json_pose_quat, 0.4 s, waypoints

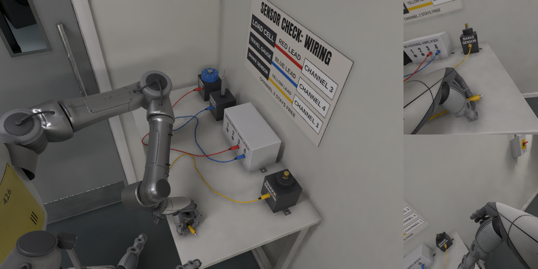R 470 -81 328, 45 74 -50, 84 -55 -5, 104, tips 9 -10 133, 25 112 135, 7 113 135, -11 113 131. L 512 128 4, 21 -31 -93, -82 -57 1, 1, tips 18 -38 122, 19 -64 123, 7 -48 70, -11 -45 63. Camera 525 -321 894, 4 70 -71, 100 -6 0
{"right": {"position": [0.470, -0.081, 0.328], "rotation": [0.257, -0.766, -0.401, -0.432], "gripper": 0.104, "thumb": [0.009, -0.010, 0.133], "index": [0.025, 0.112, 0.135], "middle": [0.007, 0.113, 0.135], "ring": [-0.011, 0.113, 0.131]}, "left": {"position": [0.512, 0.128, 0.004], "rotation": [0.093, 0.871, -0.453, 0.168], "gripper": 0.001, "thumb": [0.018, -0.038, 0.122], "index": [0.019, -0.064, 0.123], "middle": [0.007, -0.048, 0.070], "ring": [-0.011, -0.045, 0.063]}}

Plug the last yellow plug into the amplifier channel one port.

{"right": {"position": [0.470, -0.080, 0.328]}, "left": {"position": [0.516, 0.142, 0.052], "rotation": [0.089, 0.895, -0.400, 0.176], "gripper": 0.000, "thumb": [0.018, -0.041, 0.121], "index": [0.019, -0.061, 0.122]}}
